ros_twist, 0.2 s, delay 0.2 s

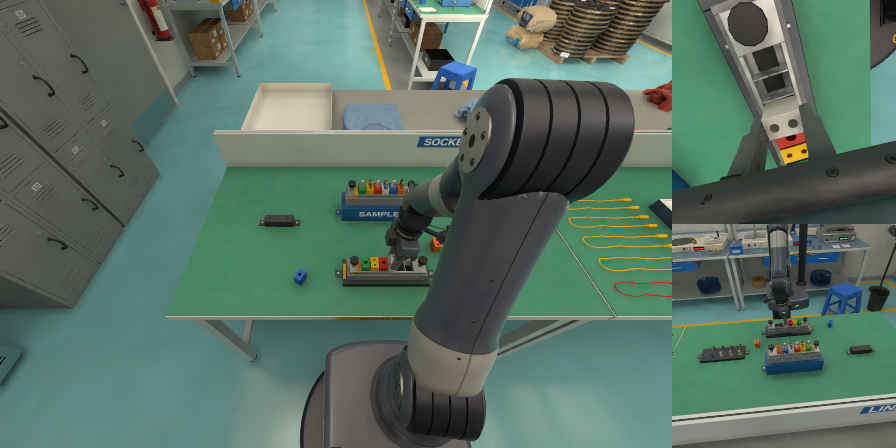R 385 -10 86, -8 11 -99, -100 0 8, 33. Base. Head 0 52. Camera 16 153 713, 62 0 -78, 0 -100 0

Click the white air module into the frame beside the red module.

twist: {linear: {x: -0.002, y: 0.000, z: -0.008}, angular: {x: -0.16, y: -0.11, z: 0.00}}
gripper: {position: 0.000}
cmd_vel: {linear: {x: 0.000, y: 0.000}, angular: {z: 0.00}}
head: {pan: 0.00, tilt: 0.00}
